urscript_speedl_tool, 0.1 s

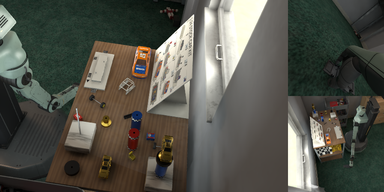R -264 1828 1469, 21 98 -4, 31 -3 95, 42, tips 20 14 149, 20 97 150, 8 52 90, -13 49 80. Camera 1850, 7 77 63, 100 -9 0

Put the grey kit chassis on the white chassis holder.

speedl(in_tool([0.000, 0.000, 0.000, 0.00, 0.00, 0.00]), a=5)
rq_move(169)
set_thumb([-0.001, 0.038, 0.000])
set_index([0.000, -0.029, 0.001])
set_middle([0.000, 0.000, 0.000])
set_ring([0.000, 0.000, 0.000])
